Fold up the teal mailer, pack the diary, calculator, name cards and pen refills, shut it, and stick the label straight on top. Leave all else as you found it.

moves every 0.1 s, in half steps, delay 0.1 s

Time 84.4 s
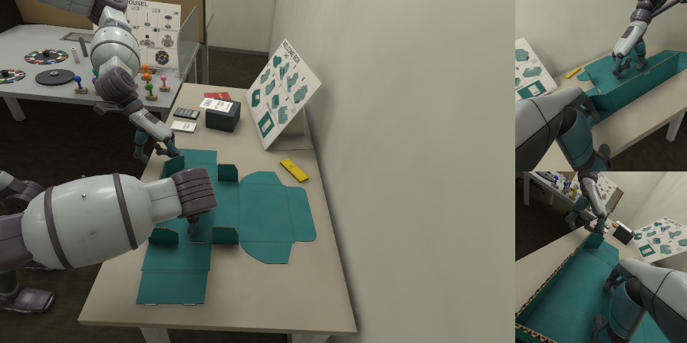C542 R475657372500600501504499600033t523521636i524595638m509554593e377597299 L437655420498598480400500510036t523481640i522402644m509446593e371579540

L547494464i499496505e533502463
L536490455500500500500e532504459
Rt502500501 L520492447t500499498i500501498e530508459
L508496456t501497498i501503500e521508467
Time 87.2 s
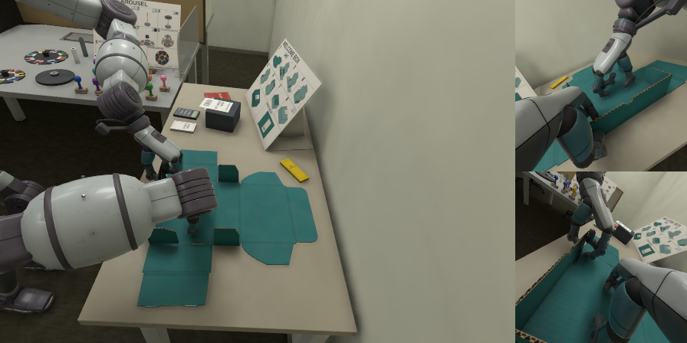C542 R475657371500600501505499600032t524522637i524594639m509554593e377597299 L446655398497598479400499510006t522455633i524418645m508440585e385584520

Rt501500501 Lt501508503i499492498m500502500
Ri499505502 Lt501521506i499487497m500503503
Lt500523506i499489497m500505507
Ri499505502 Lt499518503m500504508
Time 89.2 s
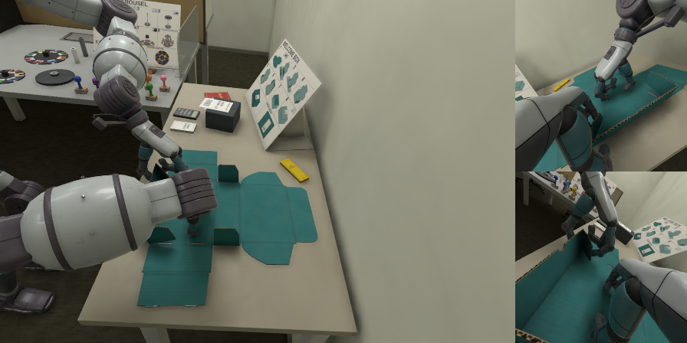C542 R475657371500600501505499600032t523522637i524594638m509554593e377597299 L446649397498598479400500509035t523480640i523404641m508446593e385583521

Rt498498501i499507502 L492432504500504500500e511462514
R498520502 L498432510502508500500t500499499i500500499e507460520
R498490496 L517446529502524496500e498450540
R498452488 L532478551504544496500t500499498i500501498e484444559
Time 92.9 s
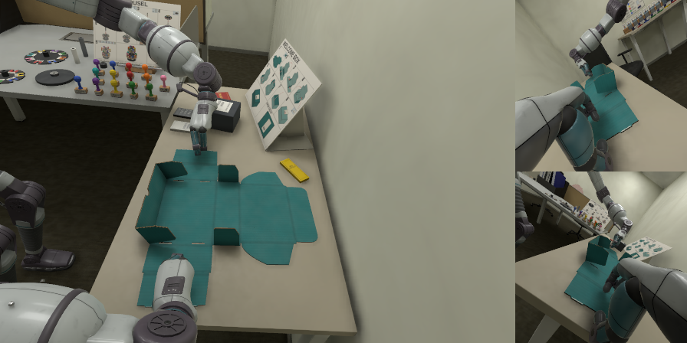C542 R473657317500597522495478597026t524526633i525591635m509554593e370592285 L466658441502598478495522597026t524474633i525410635m508446593e377579535

R496512500 L498510500
R500512500500500500500t501499501
hold
Rt501498502 Lt501501501
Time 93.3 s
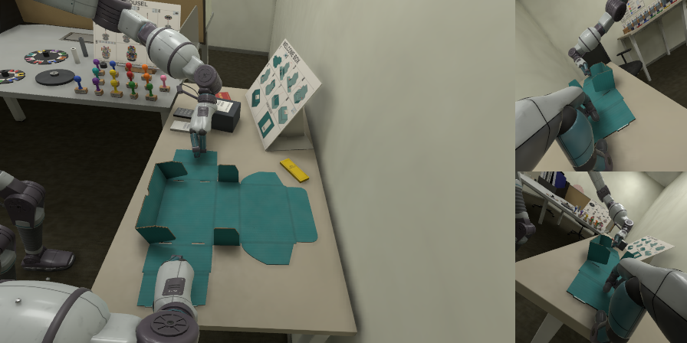C542 R473658316499598521495479598025t523527632i525591635m509554593e372591286 L466659441501598479495521598025t524474633i525410635m508446593e378579534

R498510502t501497502 L500506498
R498510510 L502506490
R499508518t501497502 L501506482498500500500
R499508524 L501506476
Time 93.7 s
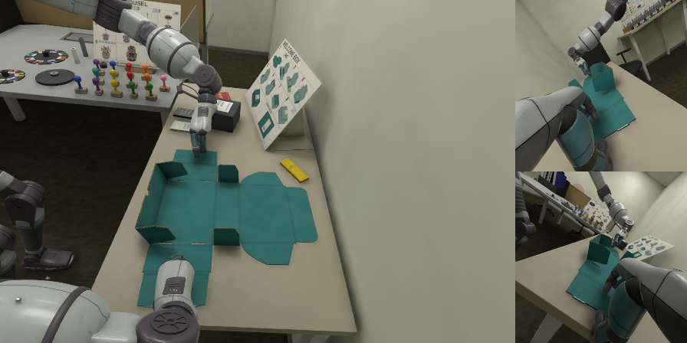C542 R473658317499598521495479598026t524526633i525591635m509554593e371591286 L466659441501598479495521598026t524474633i525410635m508446593e378579533

R499506522 L501506478t500501501
R499508518 L499506482t500500501
Rt501502500 L499508484
Lt499497500
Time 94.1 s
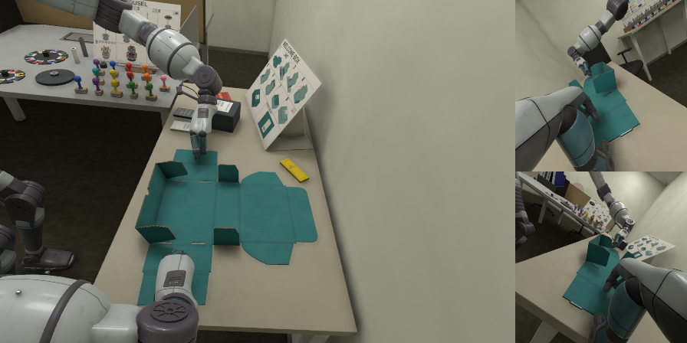C542 R472657319499598520495480598030t524522635i525591635m509554593e371592285 L466658438501598480495520598029t525477634i525410635m508446593e379579532

Rt501504499
Rt501505498 Lt499496499
R501508514t501506498 L500506488t499495499
R501500514 L500498488
R501490514t501507498 L499490486t499494498
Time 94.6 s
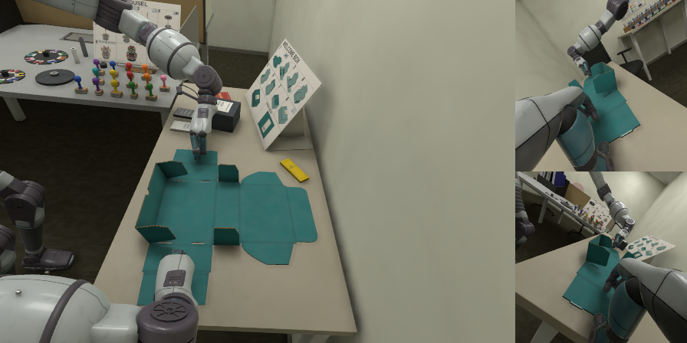C542 R472657319499598520495480598030t524522635i525591635m509554593e371592285 L466658438501598480495520598029t525477635i525410635m508446593e379579532

R501480516t501508497 L497480484t498493498
R501472518t500509496 L497472482t498492497
R499470522 L497468476t499491496
R499470528t499510495 L497470470t499490495e510486496
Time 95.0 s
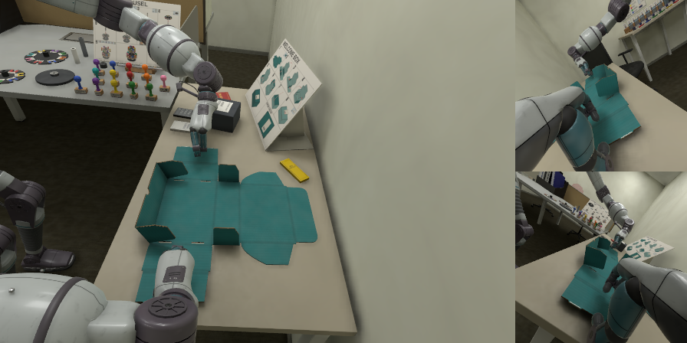C542 R472653320499598521496479598030t526522635i525591635m509554593e370592284 L466654438501598479495521598030t524478635i525410635m508446593e379578533

R501472534t499511495 L499470464t500489495e514484493
R502476544t499510496 L498472454
R500480552 L500476446t500491497
R500486556t499501502i500498499e500504502 L500486440t501499501i500502499m500500499
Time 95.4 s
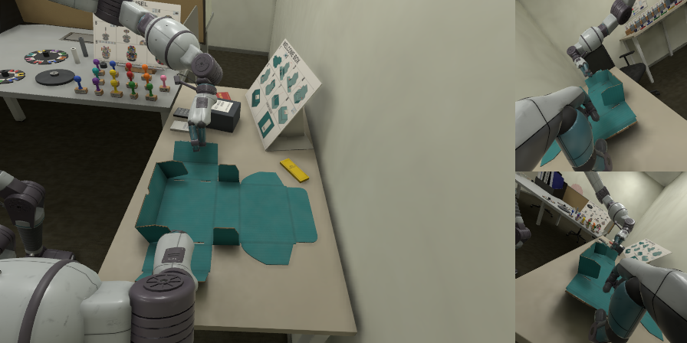C542 R472645325500598520496480598024t525529629i525591635m509554593e369590282 L466646433502598479495521598024t522472630i525410635m508446593e380574534

R502494558t500498505i500499500e502504504 L502494440t502502504i500501500
R502502558t500498505i501497500 L502504440t501502504i500503500
R500514558506500502500t499497504i500499500 L502514442494500500500t501503504i500501500
R500524554510500502500t500501502i501495499m500500498 L502524446490500500500t502499503i501505499m500500499
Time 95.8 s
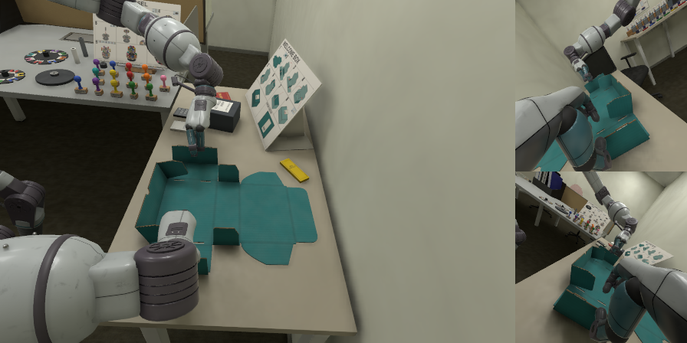C542 R471642336499598521495479598020t525531630i525588635m509554593e369591283 L467643421501598479495521598020t523470630i525412635m508446592e385573529

R500528546516500501500t500506501i501490497m500499496 L502528454484500501500t502494501i502509497m500500496e499536474
R501520536518500501500t501509498i502489496 L501522462482500501500t502491498i502511496
R501506520512500500500t500505499i500496499m500500496 Lt500495499i500504499m500500496
Rt500503500i500498501m500500496 Lt500496500i500503501m500500496
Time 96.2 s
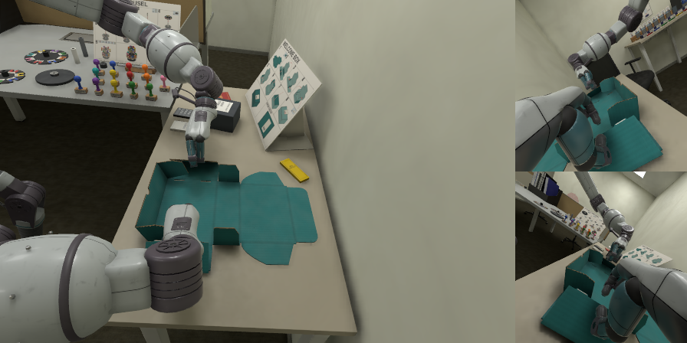C542 R472646345498595530496470595009t525537631i527578632m509554589e369595287 L468647412501595470495530595010t525464631i527422632m508446589e385579523

Rt500503500i500499501m500500496 Lt500496500i500502501m500500496
Rt500504500i500496500m500500497 L500502498t500495499i500505499m500500496
R500504500t499496502i499504502m500501507 Lt499504502i499495502m500500507
Rt499493503 Lt499507504m500499508
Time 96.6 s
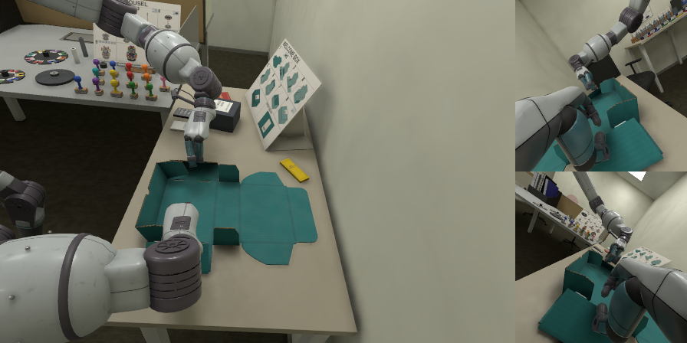C542 R471645345499595531496469595004t525540631i527576633m509554585e369596287 L467647412501595469495531595004t525459630i527425632m508446584e385580523

R500504500t499492503 L502502498t499508504m500500507
L500504498
Rt500496502 Lt500504501m500500501
Rt500498501
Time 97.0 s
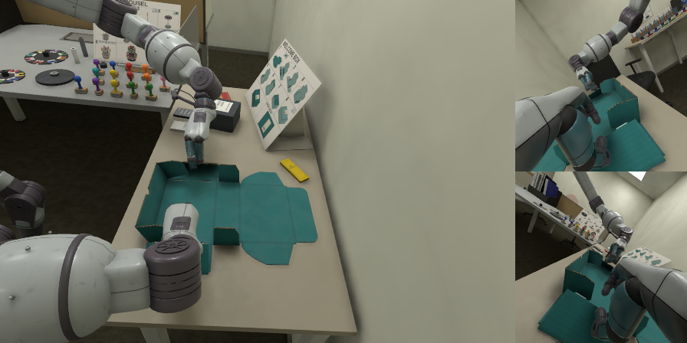C542 R471646345499595531496469595015t524533634i526582635m509555592e369596287 L467647412501595469495531595015t524467634i526418635m508446592e385580523

Rt500499501
Rt500501500 Lt500500501
R500492498496500500500t500497500i499504500 L500494502502500500500t500504500i499496500
R500466494488500500500t500496500 L500476506508500500500t500506500i499494500
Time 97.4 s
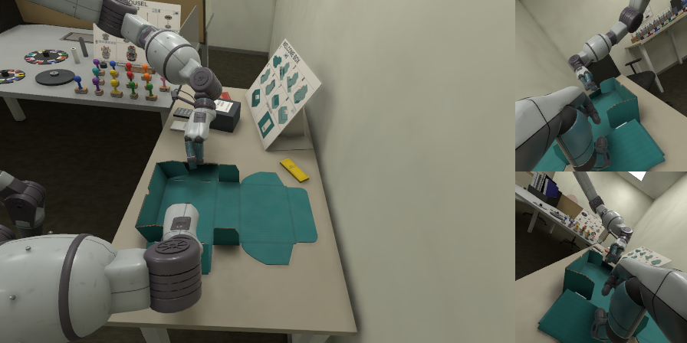C542 R471646345499595531496469595016t524532634i526582635m509555592e369596287 L467647412501595469495531595016t524468634i526418635m508446593e385580523

R498446502480500497500 L500460512514500499500t501504499i500497500
R493448532474500491500t500495500i499504500 L499454518516500497500t500505500i499496500
R486470565471500485500t500498499 L495462526518500495500e509446524
R485484589469502479500t500497499i499506500e498490490 L495470534518498489500t500505501i499494501e499446534
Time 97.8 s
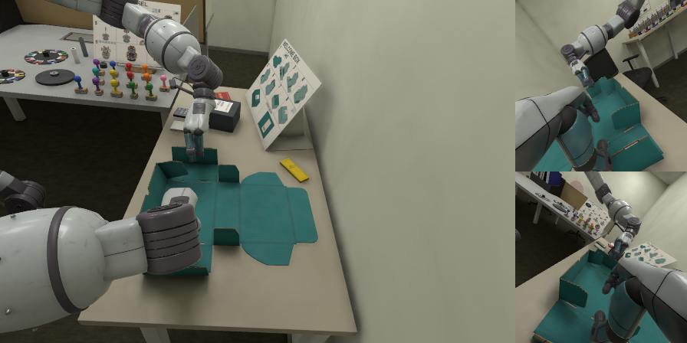C542 R470637348503599516495484599025t524526634i525587635m509555592e369592284 L467640415503598478495522598026t524475634i525412635m508446593e387573525

R488504597473502479500t501500499i500503500e502500500 L494474540517498483500t500500499i499497500e492448540
R490530594485502481500t500497502i499505502 L492478544519498479500t500502503i499495503
R491558586495500484500t500497503i499503503 L490480546519498479500t500501502
R495574580501500484500i499503503 L492478544519498479500t497503505i499496505
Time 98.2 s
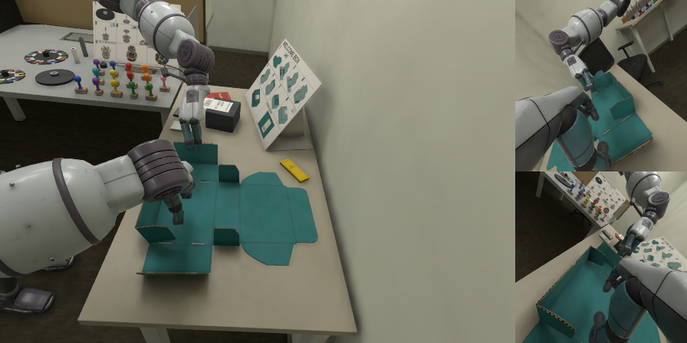C542 R468640366517599500495501600030t524524635i524593636m509555592e369592284 L466635424515599492496509600031t524478635i524406637m508446593e385563533

R497566568501500486500 L493482538515498483500t497502504
R496540540 L497490522510500490500
R498514512
Lt501500500
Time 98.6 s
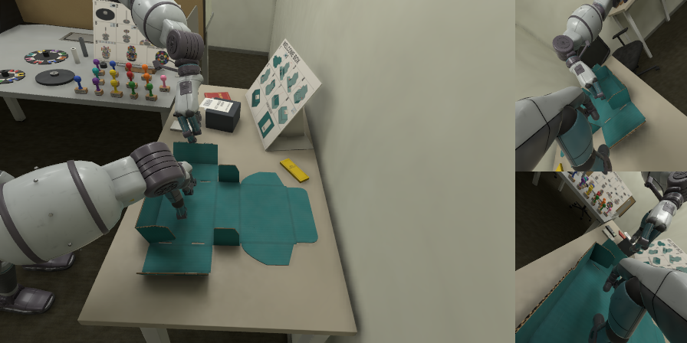C542 R468650377524597500495501600033t524522636i524595639m509555592e368600289 L465631431525597501495500600035t521480640i523403641m508446593e382556540

Lt502500500
hold
hold
R500498500 L498500504
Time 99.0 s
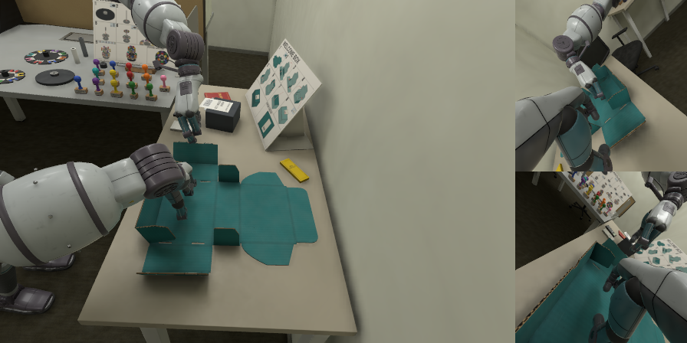C542 R468650377524597501495500600033t524522636i524595639m509555592e368600289 L465632431524597501495500600035t523480640i523403641m508446593e382556539

R500496500
hold
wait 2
Li500500501
Lt501504504i500494506m500500508
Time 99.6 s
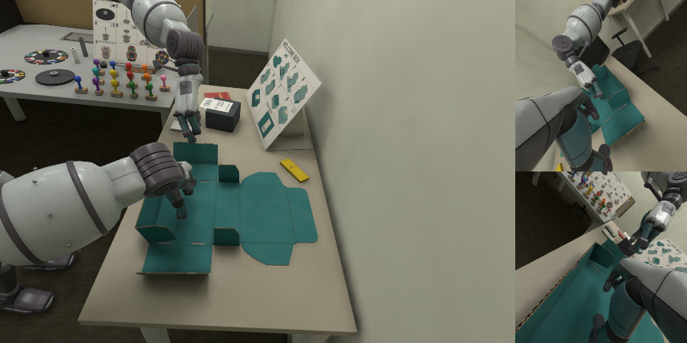C542 R468650377524597501495500600033t524522636i524595639m509555592e368600289 L465632431524597501495500600035t523480640i523403641m508446593e382556540

Lt504515511i502483512m498490532
Lt497524512i504477511m497460554
Lt494526507i505477506m497433550
Lt498517501i505488501m499442526
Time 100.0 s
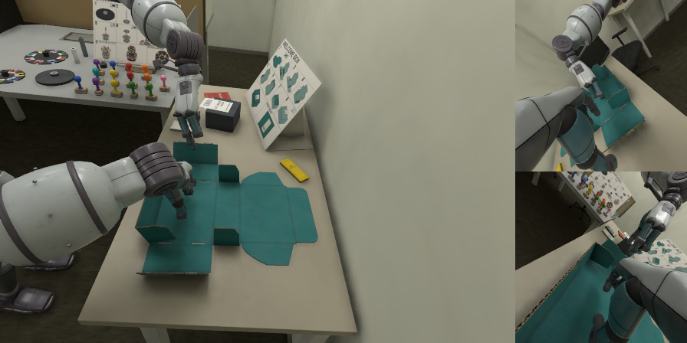C542 R468650377524597501495500600033t524522636i524595639m509555592e368600289 L465632431524597501495500600078t523500652i526381654m505423640e382556540

Lt501509499m501467506
Li502497499m501484499
Li501497500
hold
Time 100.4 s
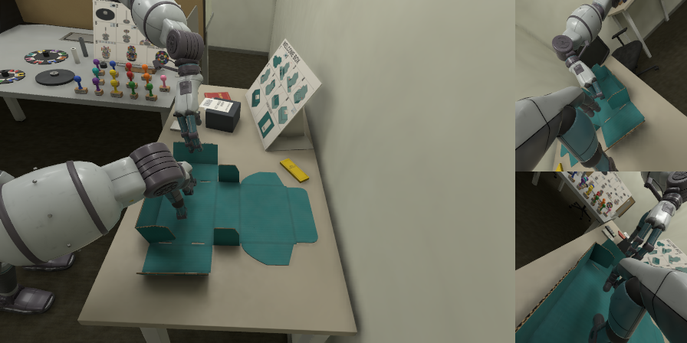C542 R468650377524597501495500600033t524522636i524595639m509555592e368600289 L465632431524597501495500600119t522513652i530372654m506373655e382556540

Li500499500
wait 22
R502524500 L500510500500500506500t499495501i500505501m500502500
R502544500 L502520502500500512500t499492501i500509501m500505500
R500550500500502500500 L504528502501500514500t500490501i500511501m500509500
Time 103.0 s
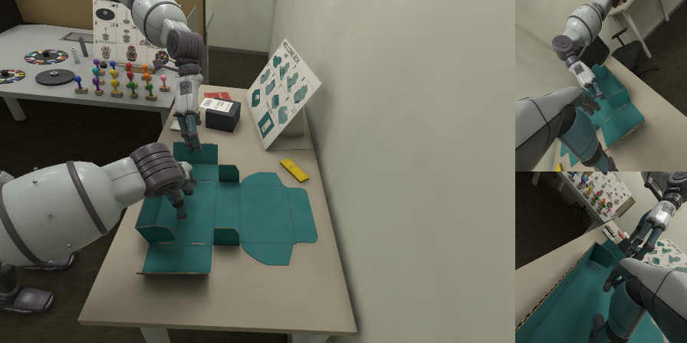C542 R468651377524597501495500600033t524522636i524595639m509555592e368600290 L465632431523597501495500600119t522512652i530371654m506370654e382556539

R502534500 L506524500499500514500t500490500i500510500m500510500e511508482
R500526500 L504524502499500514500t500489500i500510500m500511500
R500532498 L504524502501500514500t500489500i500510500m500511500
R500532496t499500501 L506530500501500514500t500489500i500510500m500511500
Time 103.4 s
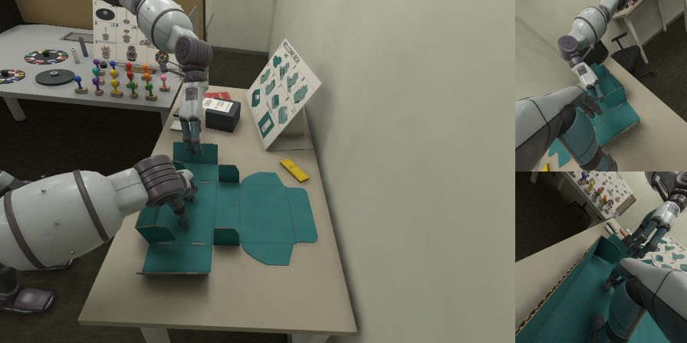C542 R468657378524597501496500600032t524522636i524594637m509555592e366602291 L465637432513599500495500600094t522498653i530386654m506382654e384558536

R500532498 L508528500501500514500t500495500i500505500m500505500
L510528502501500514500t500496500i500505500m500505500
Rt500499502i500500503 L508522500500500512500t500497500i500505500m500505500
L506516498500500508500t500497500i500505500
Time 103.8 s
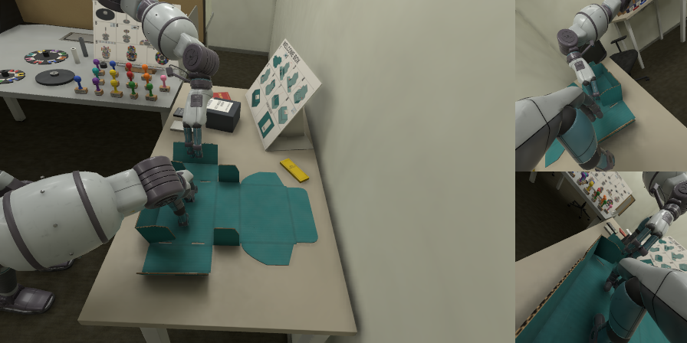C542 R468657378524597502497499600032t523522635i524594637m509555592e366603292 L465642432504600500496500600076t522489653i530395655m506392654e387562531

L506510496498500504500t500496500i500505500m500505500
Ri499501503 L506506496t500496500i500505500m500505500
Ri499501504 L504504496t500496500i500505500m500505500
R500532496498498500500t500499503 L504502494t500496500i500505500m500505500
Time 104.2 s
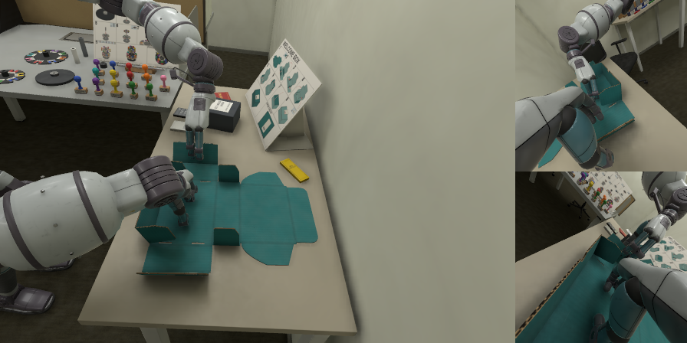C542 R468657378524597502497499600032t523522636i524594637m509555592e366603292 L465644431500600499496501600065t522485653i530402655m506398654e388564529

Ri499502504 L504504494498500500500t500496500i500505500m500505500
R500534496 L506504494t500496500i500505500m500505500
L506504496498500500500t500496500i500505500m500504500
Rt501499502i499503503 L506504494t500496500i500505500m500504500
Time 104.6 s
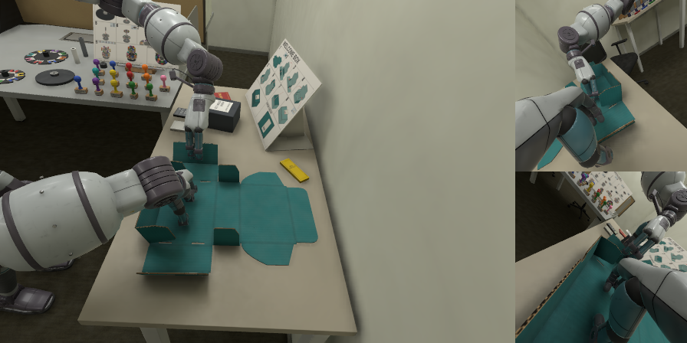C542 R468657378525597502496499600032t523522637i524594638m509555592e366603291 L465645430500600498496502600052t522480653i530409655m506405654e388565529

L504504494t500496500i500505500m500504500
Lt500496500i500505500m500504500
Rt501498502 L506502498t500496500i500505500m500504500
Ri499504503 L506504500t500495500i500505500m499504500
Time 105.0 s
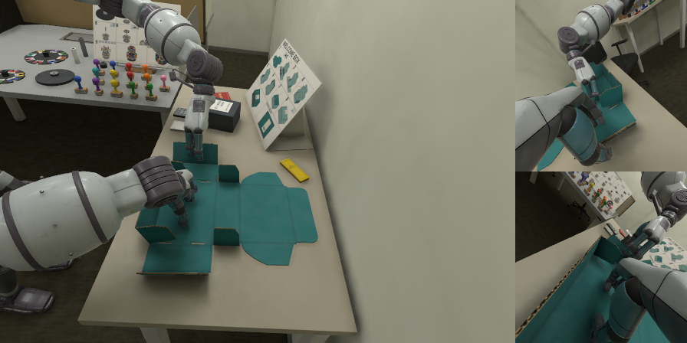C542 R468657378525597502496499600032t523522637i524594638m509555592e366603291 L465645429500600498496502600043t522476653i530414655m506410654e388565529

Lt500495500i500505500m499504500
Lt500495500i500505500m500504500
Lt500495500i500505500m500504500
Lt500495500i500505500m500504500
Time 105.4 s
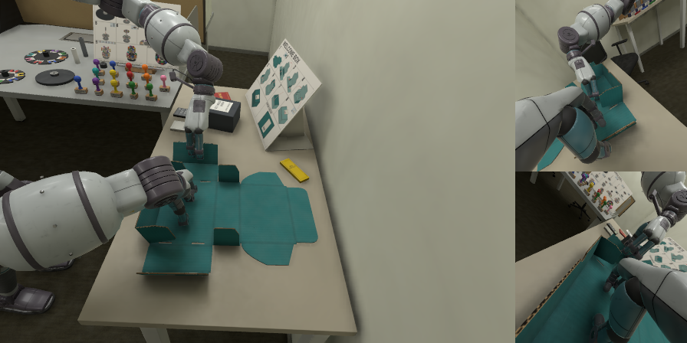C542 R468657378525597502496499600032t523522637i524594638m509555592e366603292 L465645429500600498496502600032t522470653i530421655m506415654e388565529

Ri499505503 Lt500495500i500505500m500504500
Lt500495500i500505500m500504500
Lt499494500i500505500m500504501
Lt499500500i500506500m500504501
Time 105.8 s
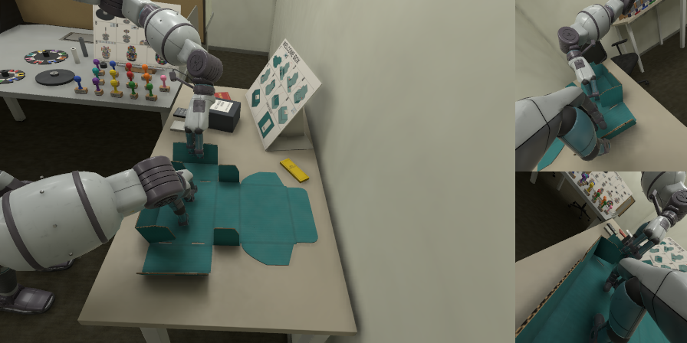C542 R468657378525597502496499600032t523522637i524594638m509555592e366603291 L465645429500600498496502600021t522465654i530427655m506420654e388565529

Li500506500m500505500
Rt501497502i499505503 Li500506500m500506500
Lm500506500
L506504500m500506500
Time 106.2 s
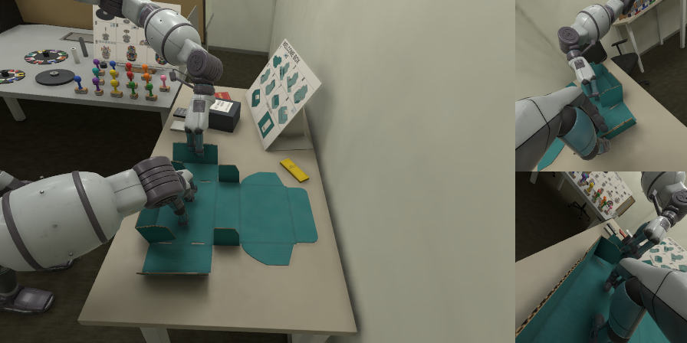C542 R468657378525597502496499600032t523522637i524594638m509555592e366603291 L465645429500600498496502600015t521465654i530434655m506426655e388565529

Ri499506504 L508506498m500506500
Ri499506503 L508506498m500506500
Rt500497501 Lt501490498i500504498m500502498
Lt502480495i499512496m500503497
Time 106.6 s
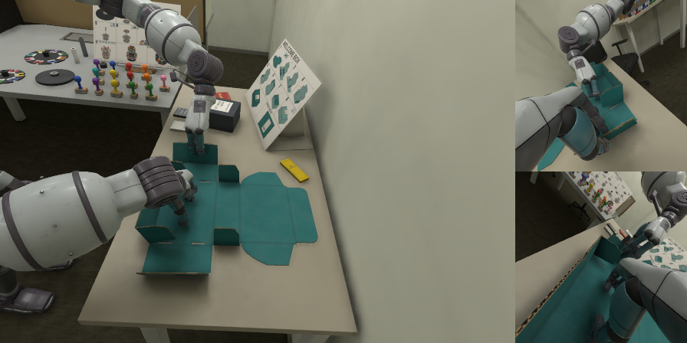C542 R468657378525597502496499600032t523522637i524594638m509555592e366603291 L466645429500600498496502600010t521465654i530436655m506433655e388565528

R500534498 Lt503473491i499517493m501505496
Lt503476491i499517492
Rt499497502i499506504 L504494496t502477492i499519491m500505498e506486500
L503474486504500500500t502477492
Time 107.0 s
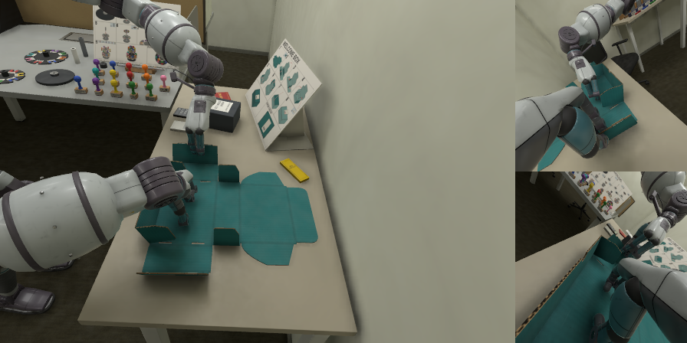C542 R468657378525597503496498600032t523522636i524594638m509555592e366603291 L466645429500600498496502600000t522457652i530439654m506437652e388565528

Ri499507504 L505458476510500500500
L505456466512500502500
L505460462512502502500
Rt499497501 L504464458512502502500
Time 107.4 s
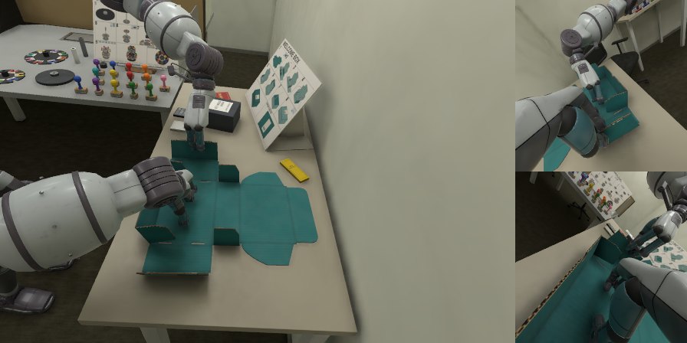C542 R468657378525597503496498600032t523522636i524594638m509555592e366603291 L466638425500600503495497600000t522456652i530439654m505438652e391559526

L504468452512500502500
Rt498497501 L506472446512500502500e532466455
Rt498497501i499508504 L506480444514500501500e534468447
L504488442514502499500e532472445
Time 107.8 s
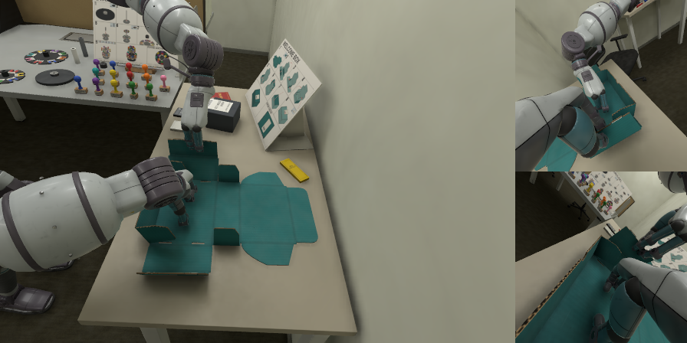C542 R468657378525597503496498600032t523522636i524594638m509555592e366603291 L467631416500599511496489599000t521456652i530439654m505437652e398553519

L504496440514500499500e532478439
L506500440514500501500e530482435
L504502452512500502500e522486445
Rt499498501i499509504 L503504474e511494472
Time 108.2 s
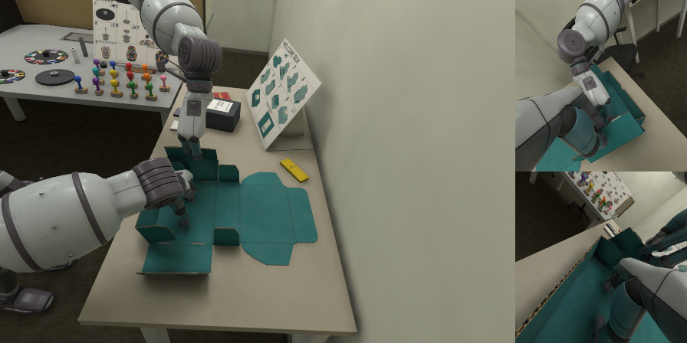C542 R468657378525597503496498600033t522522636i524594638m509555592e366603291 L467628405499598521496479598000t521456652i530438654m505437653e404548506

L504506494e502500494
Lt502479493i498521491m501506497e500504502
hold
Rt500498500
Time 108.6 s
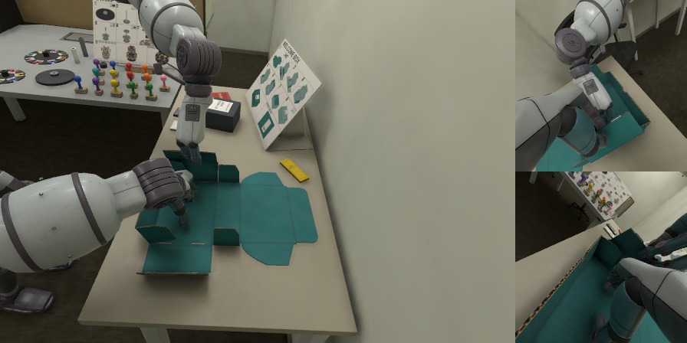C542 R468657377525597503496498600033t522522636i524594638m509555592e366603291 L467628402500597525496475597000t521456652i530438655m505437653e406547503

Lt501487496i498511496m500502499
Lt500498499i499500500m500499500
Rt501499500 Lt500499499i500498500m500499500
Lt500500499m500499500
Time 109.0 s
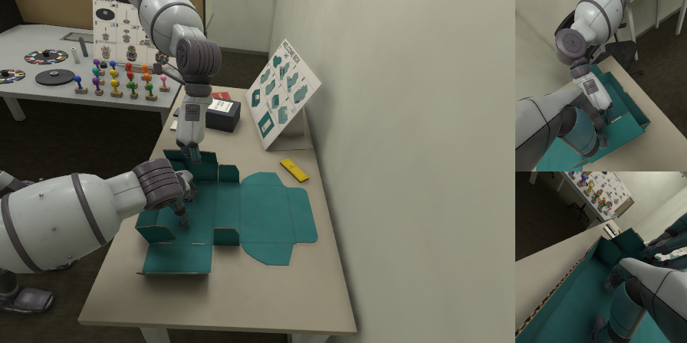C542 R468657377525597504496497600033t522521636i524595638m509555592e366603291 L467628402500597525496475597000t521457652i530438655m506437653e406547503

Rt501500500 Lt500499500i500499500m500498500
Lt500498499i500497500
Lt501501499i500492501m500495500
Rt501501500 Lt501505500i500484499m500489501
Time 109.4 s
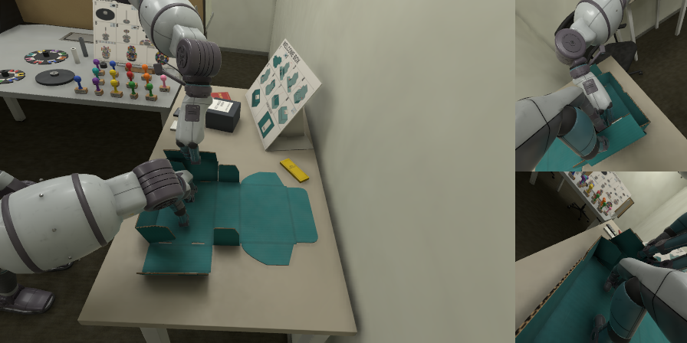C542 R468657377525597504496497600033t522521635i524595638m509555592e366603291 L467628402499597524496476597004t521461653i530439654m506435653e406547503

Lt501510501i500475498m500486502
Lt500513501i500480499m500486502
Rt501501500 Lt500512500i500489500m500491501
Lt500505500i500498501
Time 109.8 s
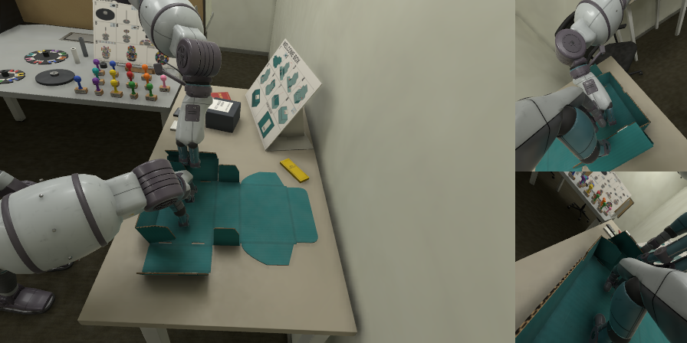C542 R468657377525597504496497600032t523522635i524595638m509555592e366603291 L467628402499597524496476597032t522471653i530418653m506421654e406547503

Rt501500500 Lt500499500
Lm500499500
Lt500497500
Lt500498500
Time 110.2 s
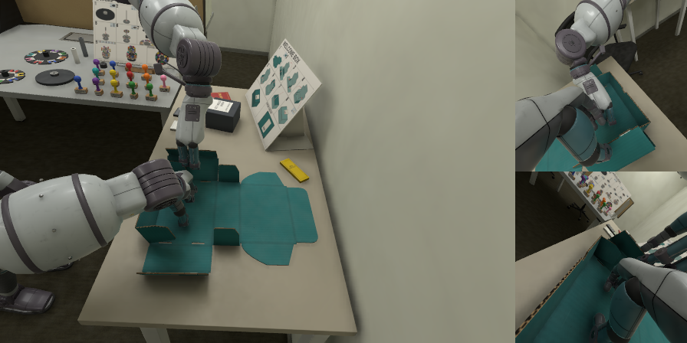C542 R468657377525597504496497600032t523523635i524595638m509555592e366603291 L467628402499597524496476597040t521475653i530415654m506416655e406547503

Lt500498500
Ri499509505 L504506502t500497500i500499500m500499500
L505504522492500500500t500495500
Rt500499500 L504502548484500501500t500497500i500501500m500502500
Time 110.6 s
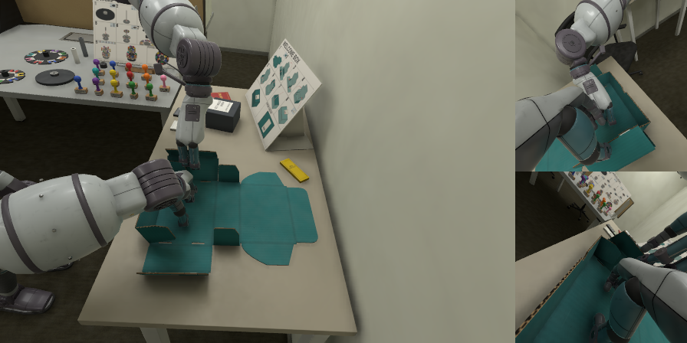C542 R468657377525597504496497600032t523523635i524595638m509555592e366603291 L467628402499597524496476597038t522473653i530415654m506415655e406547503

Ri499508505 L504492562476500501500i500501500m500501500
Rt499499501 L502476554472500501500i500499500m500499500e461518578
Rt500500501 L506456540468500499500t500501500i500497500m500496500e463512571
Rt500500501 L507446526466500499500t499500500i500498500m500498500
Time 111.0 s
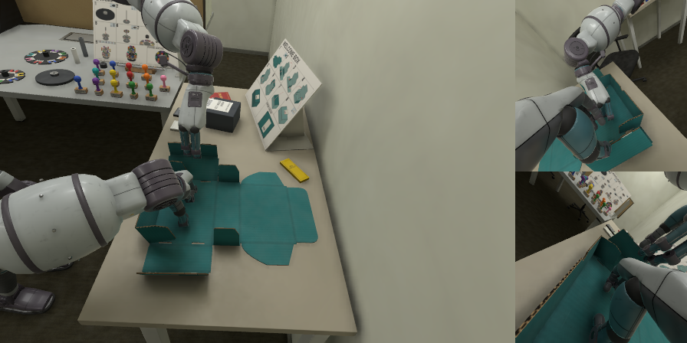C542 R468657378525597504496497600032t523522635i524594638m509555592e366603291 L467626411500600509496491599035t522470653i530415654m506416655e399551517

L528460511478500499500t500502500i500497500m500497500
L554480496494500496500t500501500i500499500m500499500
Rt501499501i499509504 L579502477510500492500t500502500i500498500m500498500e536486439
L593514468518500489500t500501500e545476416
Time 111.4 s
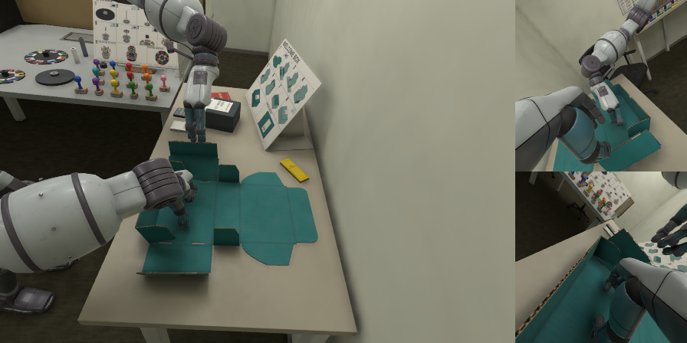C542 R468657378525597504496497600032t523522636i524594638m509555592e366603291 L471616414503600494496506600039t521472653i530412654m506412655e396553522

Ri499510504 L589528469522500489500t500501500
L577546477522500489500t500501500
Rt501498502 L557572486518500489500
Rt501497502 L544588492516500491500e516522443
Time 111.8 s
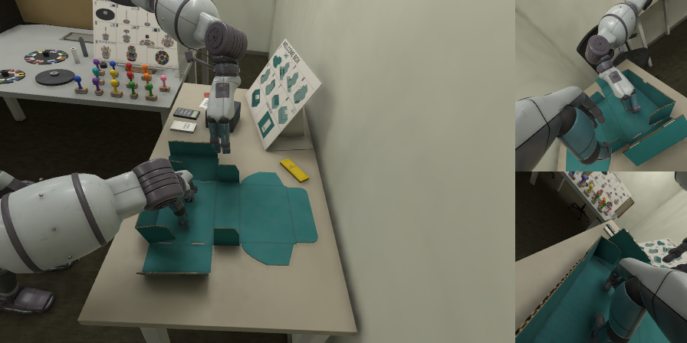C542 R468657377525597504496497600032t523523636i524595638m509555592e366603291 L488621409509599507496493600041t521473653i530411654m506411655e404551505

L526570497512500494500
L514532497
Rt501496502 L506508500
hold
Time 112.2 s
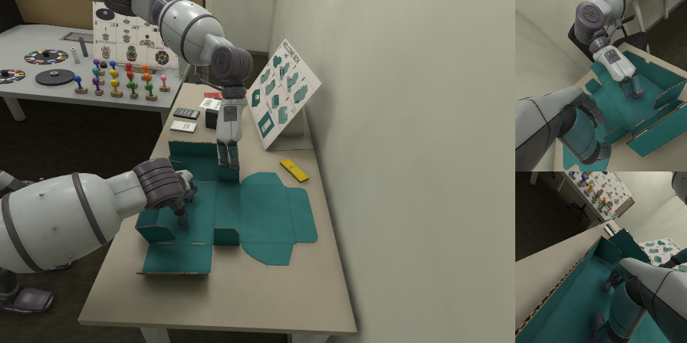C542 R468657377525597503496498600032t523523636i524595638m509555592e366603291 L494633408513598515496486599042t521473653i530411654m506411655e406554497

hold
Ri499509504
Rt502495502
L504508500
hold
